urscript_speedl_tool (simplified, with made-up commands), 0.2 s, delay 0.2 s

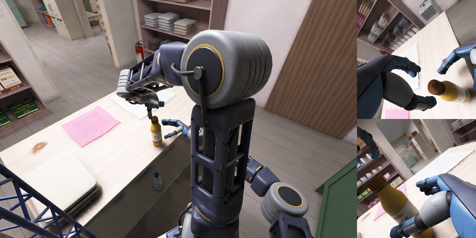R -63 567 535, -98 6 -17, -17 0 98, 81, tips 13 -10 103, 18 88 104, 3 89 105, -11 90 102. L -105 457 527, 0 100 0, -19 0 -98, 52, tips 13 -8 104, 20 -73 105, 6 -73 105, -9 -34 55. Camera 1397, 0 69 73, 100 0 0

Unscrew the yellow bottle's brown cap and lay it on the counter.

right: speedl(in_tool([-0.017, 0.003, 0.107, 0.00, 0.00, 0.00]), a=5)
right: rq_move(0)
right: set_thumb([0.000, 0.000, 0.000])
right: set_index([0.000, 0.000, 0.000])
right: set_middle([0.000, 0.000, 0.000])
right: set_ring([0.000, 0.000, 0.000])
left: speedl(in_tool([0.004, -0.002, 0.016, 0.00, 0.00, 0.00]), a=5)
left: rq_move(90)
left: set_thumb([0.000, 0.000, 0.000])
left: set_index([0.000, 0.000, 0.000])
left: set_middle([0.000, 0.000, 0.000])
left: set_ring([0.000, 0.000, 0.000])
